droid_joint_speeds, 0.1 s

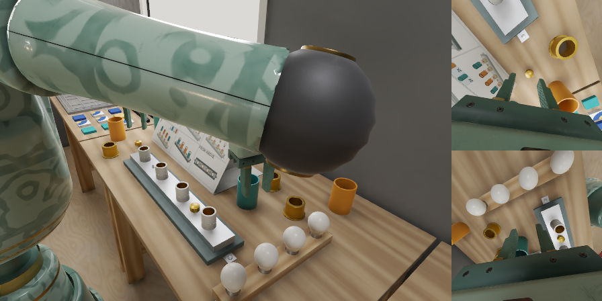R joints 64 75 -78 117 -133 94 132, 375 -368 948, 1 -1 -100, -89 46 -1, 38. L joints 93 31 -121 85 110 -69 100, 497 201 889, 0 0 -100, -45 89 0, 45. Torso joints 390. Base. Camera -55 -611 1298, 70 53 -48, 61 -79 2

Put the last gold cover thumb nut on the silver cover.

[0.00, 0.00, 0.00, -0.01, 0.00, 0.00, -0.01, 0.66, -0.22, -0.04, 0.03, -0.29, -0.04, 0.12, -0.18, 0.59, 0.000, 0.000, 0.000, 0.00]
